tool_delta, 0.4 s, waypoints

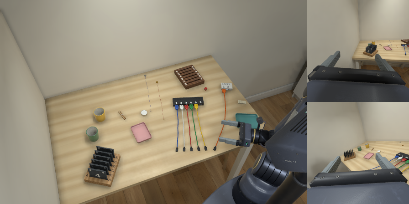R 301 1040 703, -96 7 27, 28 23 93, 110. L -172 1040 144, -51 7 86, 86 16 49, 110. Base. Camera 1320, -1 76 64, 100 1 0

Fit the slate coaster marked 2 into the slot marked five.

R500501501500500500500 L500500501 B598454610
